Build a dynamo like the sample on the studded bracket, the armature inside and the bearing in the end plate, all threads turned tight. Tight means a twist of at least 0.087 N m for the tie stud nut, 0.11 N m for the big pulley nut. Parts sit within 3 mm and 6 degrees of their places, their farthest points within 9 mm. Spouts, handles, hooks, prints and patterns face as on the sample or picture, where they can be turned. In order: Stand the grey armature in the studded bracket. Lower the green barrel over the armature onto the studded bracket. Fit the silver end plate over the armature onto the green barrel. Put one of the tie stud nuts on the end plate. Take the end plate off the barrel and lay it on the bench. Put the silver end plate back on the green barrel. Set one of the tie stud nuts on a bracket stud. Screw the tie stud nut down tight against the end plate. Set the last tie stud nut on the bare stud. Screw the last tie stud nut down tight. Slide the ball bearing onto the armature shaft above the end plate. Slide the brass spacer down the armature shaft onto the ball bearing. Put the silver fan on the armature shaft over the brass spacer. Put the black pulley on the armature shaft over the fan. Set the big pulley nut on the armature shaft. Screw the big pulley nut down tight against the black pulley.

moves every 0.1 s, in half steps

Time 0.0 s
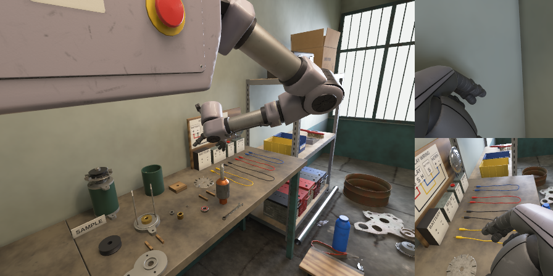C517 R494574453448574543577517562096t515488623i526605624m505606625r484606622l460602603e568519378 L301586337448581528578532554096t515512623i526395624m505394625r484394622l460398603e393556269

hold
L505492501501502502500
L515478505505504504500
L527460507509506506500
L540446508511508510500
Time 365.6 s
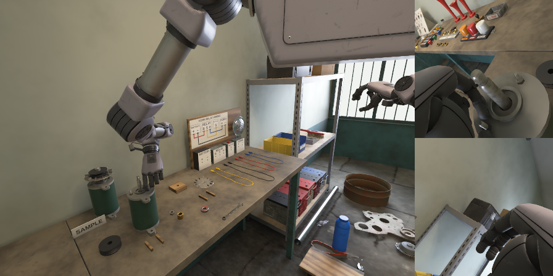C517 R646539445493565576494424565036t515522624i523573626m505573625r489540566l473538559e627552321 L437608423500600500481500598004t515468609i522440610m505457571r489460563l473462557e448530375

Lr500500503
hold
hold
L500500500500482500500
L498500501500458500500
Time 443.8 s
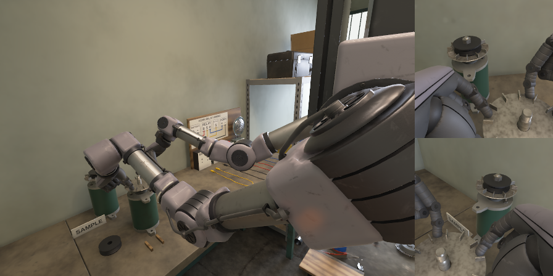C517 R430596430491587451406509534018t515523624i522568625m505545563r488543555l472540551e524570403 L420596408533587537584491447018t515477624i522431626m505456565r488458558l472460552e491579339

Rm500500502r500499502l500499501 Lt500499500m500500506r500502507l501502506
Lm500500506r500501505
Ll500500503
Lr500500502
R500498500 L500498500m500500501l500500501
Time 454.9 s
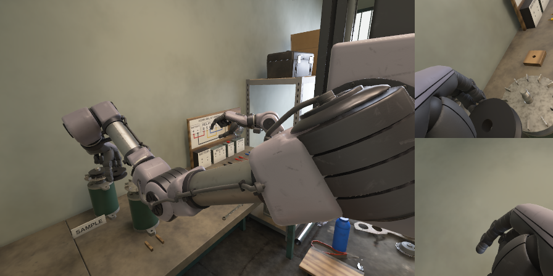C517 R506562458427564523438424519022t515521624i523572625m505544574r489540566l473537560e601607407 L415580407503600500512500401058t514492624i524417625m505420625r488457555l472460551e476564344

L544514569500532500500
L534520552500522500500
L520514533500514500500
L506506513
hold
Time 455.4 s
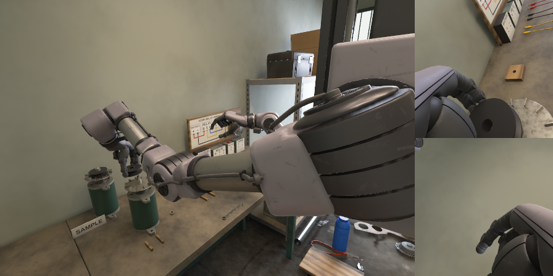C517 R506562458427565523438424519022t515521624i523572625m505544574r489540566l473537560e601607407 L422584418503600499494499400058t514492624i524417625m505420625r488457555l472460551e479559350

hold
L500498500
Lt504471496
L506500499501500502500
L513504499503500505500
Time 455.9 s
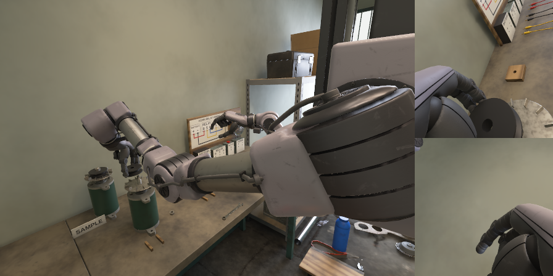C517 R506562458427564523438424519022t515521624i523572625m505544574r489540566l473537560e601607407 L423584418502600500494500400058t515492624i524417625m505420625r488457555l472460551e479560350

L522508501504500507500
L526512501505500509500
L519514500
L512520500502502503500
L503520501
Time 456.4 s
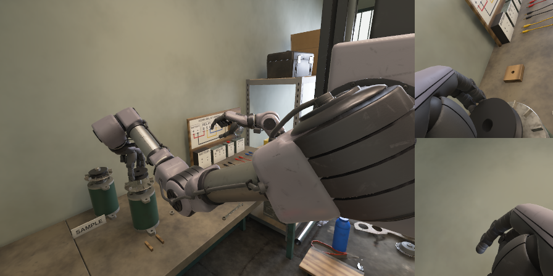C517 R506562458427565523438424519022t515521624i523572625m505544574r489540566l473537560e601607407 L427588418497600503493503400058t516492624i524417625m505420625r488457555l472460551e485568350

L501518502
L500516500
L500514500
L498518501
L500522500
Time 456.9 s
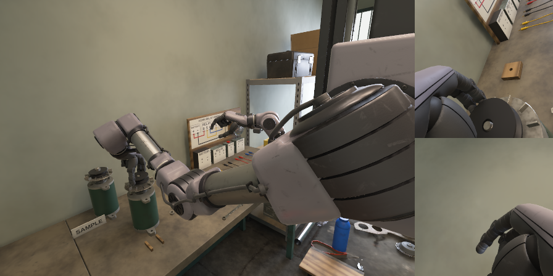C517 R506562458427564523438424519022t515521624i523572625m505544574r489540566l473537560e601607407 L427593418497600503493503400058t515492624i524417625m505420625r488457555l472460551e486570349

L500522500
L500514500
L500508500
hold
Lt502471496
hold
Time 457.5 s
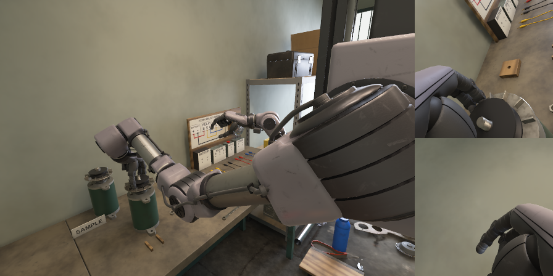C517 R506562458427565523438424519022t515521624i523572625m505544574r489540566l473537560e601607407 L427596418497600503493503400058t515492624i524417625m505420625r488457555l472460551e486571349

hold
L500502500t501478498i499512499m500511498
Lt501493500i500504500m500504499
Lt501500500i500499500m500499500
Lt501501500
Lm500499500
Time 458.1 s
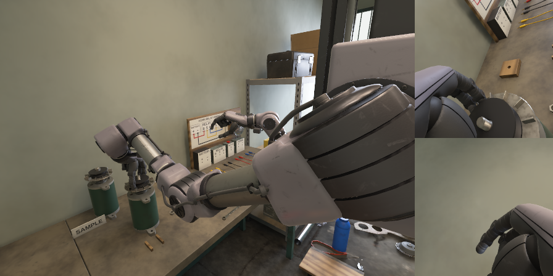C517 R506562458427565523438424519022t515521624i523572625m505544574r489540566l473537560e601607407 L427596418497600503493503400062t515494624i524415625m505419625r488457555l472460551e486571349

Lt500501500i500499500m500498500
Lt500502500i500498500m500496500
Lt500506500i501493500m500491500r500501503l500501502
Lt500509500i501491500m500489500r500502506l500501504
Lt500509500i501494500r500502507l500501505
Lt500506500r500502506l500501505
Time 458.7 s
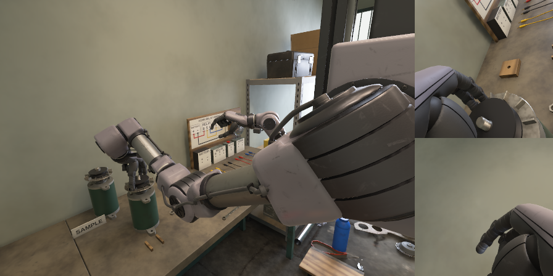C517 R506562458427565523438424519022t515521624i523572625m505544574r489540566l473537560e601607407 L427596418497600503493503400081t515503624i525407625m505407625r489459561l473461555e486571349

Lt500501500r500501504l500501504
Lt500496500r500500503l500501503
Lt500492501i500503500m500503500l500500501
Lt500484502i499508501m500508500r500500498l500500498
Lt501479501i499510501m500510500r500500497
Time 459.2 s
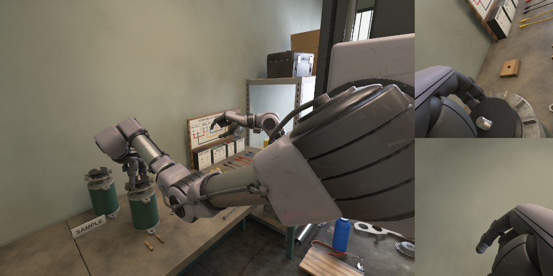C517 R506562458427564523438424519022t515521624i523572625m505544574r489540566l473537560e601607407 L427596418497600503493503400073t515498625i524410626m505410625r489460565l473462559e486571349

Lt500502499i500496500m500496500r500500501l500500501
Lt500508498
Lt501510498i501492499
Lt501507499i500498500m500498500
L500500500t500503500
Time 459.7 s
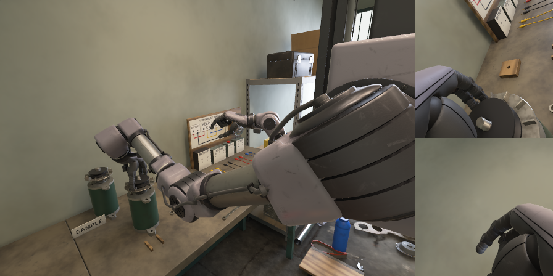C517 R506562458427565523438424519022t515521624i523572625m505544574r489540566l473537560e601607407 L427596418497600503493503400081t515502624i525405626m505406625r489460566l473462559e486571349

Lt500499500i500501500
hold
L500498500
hold
L500494500
L500486500
